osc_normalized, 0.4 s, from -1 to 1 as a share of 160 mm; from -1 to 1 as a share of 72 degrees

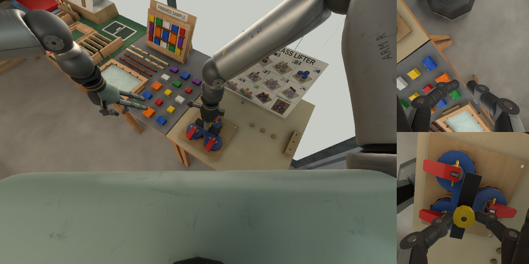R 444 -49 118, 0 0 -100, 96 -28 0, 29, tips 0 -22 145, 23 100 131, 0 24 147, -23 100 131. L 446 312 222, 0 0 -100, -30 95 0, 10, tips 0 15 145, 23 -102 129, 0 -13 146, -23 -102 129. Base. Camera 117 1 729, 42 -1 -91, -1 -100 0

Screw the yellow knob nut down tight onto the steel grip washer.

[0.001, 0.005, -0.004, 0.004, -0.005, -0.541, 0.81, 0.000, 0.043, -0.018, 0.000, -0.067, 0.051, 0.000, -0.094, -0.027, 0.000, -0.064, 0.054, 0.002, -0.001, 0.000, 0.000, 0.000, 0.000, 0.83, 0.000, 0.000, 0.000, 0.000, 0.000, 0.000, 0.000, 0.000, 0.000, 0.000, 0.000, 0.000, 0.000, 0.000, 0.000]
